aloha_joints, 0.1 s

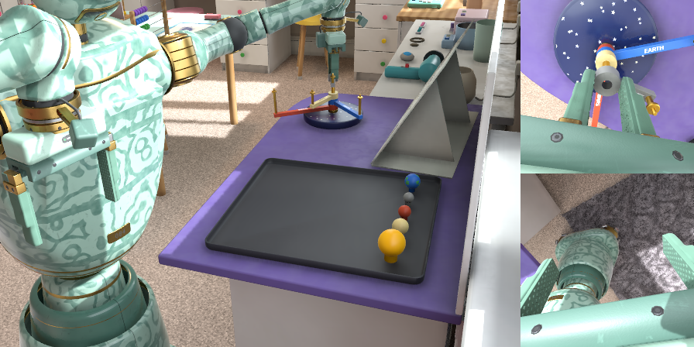R joints 141 59 -97 114 -108 128 -168, 450 -238 295, 0 0 -100, 0 -100 0, 110. L joints 121 112 -84 71 126 -134 46, 219 785 138, 1 0 -100, 66 -76 1, 26. Torso joints 208. Base. Camera 1030 -595 671, -55 69 -47, 80 60 -5
[2.109, 1.960, -1.462, 1.235, 2.198, -2.336, 0.810, 0.24, 2.461, 1.022, -1.694, 1.991, -1.887, 2.239, -2.934, 1.00, 0.208, 0.000, 0.000, 0.000]

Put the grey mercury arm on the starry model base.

[2.113, 1.970, -1.502, 1.241, 2.175, -2.278, 0.772, 0.16, 2.461, 1.023, -1.693, 1.993, -1.887, 2.239, -2.933, 1.00, 0.208, 0.000, 0.000, 0.001]
